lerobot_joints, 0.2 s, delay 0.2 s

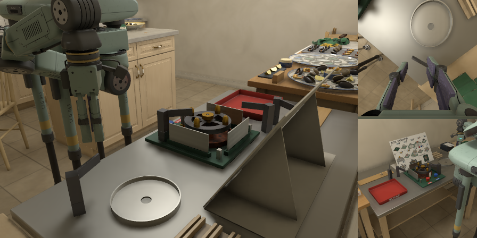R joints 91 112 -72 89 -67 107 -44, 595 -330 174, 0 -1 -100, 76 -65 1, 44. Torso joints 554. Base. Camera 1114 -643 445, -60 70 -40, 76 64 -2
{"j1.pos": 91.1, "j2.pos": 112.4, "j3.pos": -71.5, "j4.pos": 89.4, "j5.pos": -67.1, "j6.pos": 107.2, "j7.pos": -44.2, "grip.pos": 36, "t1.pos": 553.7, "forward.pos": 0.0, "left.pos": 0.0, "turn_left.pos": 0.0}

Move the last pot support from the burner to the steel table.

{"j1.pos": 91.1, "j2.pos": 112.0, "j3.pos": -65.0, "j4.pos": 104.8, "j5.pos": -61.1, "j6.pos": 106.5, "j7.pos": -8.5, "grip.pos": 37, "t1.pos": 554.1, "forward.pos": -0.1, "left.pos": -0.2, "turn_left.pos": 0.0}
